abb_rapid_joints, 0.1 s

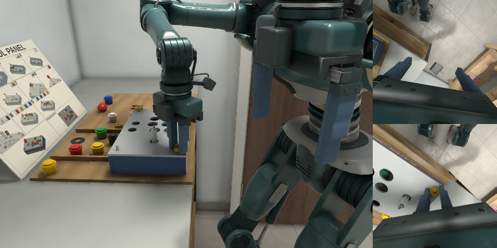R joints 97 18 -103 106 -86 77 -119, 381 -12 81, 0 0 -100, -44 90 0, 22. L joints 106 71 -78 123 -70 109 -123, 335 289 256, 0 0 -100, 0 100 0, 110. Torso joints 406. Base. Camera 546 537 401, -29 -86 -42, -95 32 -1
T_ROB_R: MoveAbsJ [96.9,17.7,-103.2,106.3,-86.4,77.4,-118.8], vmax, fine, tool0;
T_ROB_R: g_MoveTo 22.3;
T_ROB_L: MoveAbsJ [106.3,70.6,-78.4,123.5,-69.7,109.0,-123.1], vmax, fine, tool0;
T_ROB_L: g_MoveTo 110.0;
Set_torso [406.3];
Set_base [0.0,0.0,0.0];

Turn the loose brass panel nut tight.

T_ROB_R: MoveAbsJ [97.2,17.7,-103.6,106.5,-86.4,76.9,-92.8], vmax, fine, tool0;
T_ROB_R: g_MoveTo 12.6;
T_ROB_L: MoveAbsJ [106.3,70.6,-78.4,123.5,-69.8,109.0,-123.1], vmax, fine, tool0;
